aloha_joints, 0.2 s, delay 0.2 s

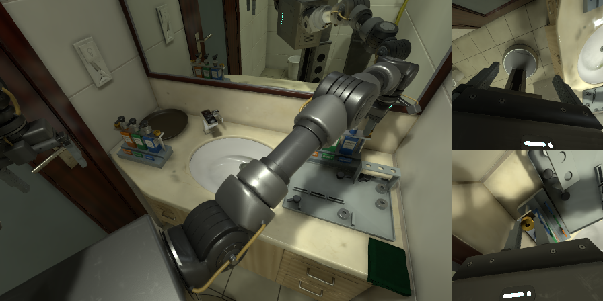R joints 167 66 106 39 -5 75 -100, 139 -921 159, 0 0 -100, -19 98 0, 25. L joints 156 -3 -114 97 -49 61 -161, 387 -23 343, 0 0 -100, 0 -100 0, 110. Torso joints 611. Base. Camera -101 -212 690, 62 -33 -71, -54 -84 -9
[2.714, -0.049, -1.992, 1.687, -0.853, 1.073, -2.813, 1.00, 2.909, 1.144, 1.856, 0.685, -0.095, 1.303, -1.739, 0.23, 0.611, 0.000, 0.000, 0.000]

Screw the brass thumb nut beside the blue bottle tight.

[2.714, -0.049, -1.992, 1.688, -0.853, 1.072, -2.812, 1.00, 2.921, 1.141, 1.792, 0.691, 0.078, 1.301, -1.945, 0.37, 0.611, 0.000, 0.000, 0.000]
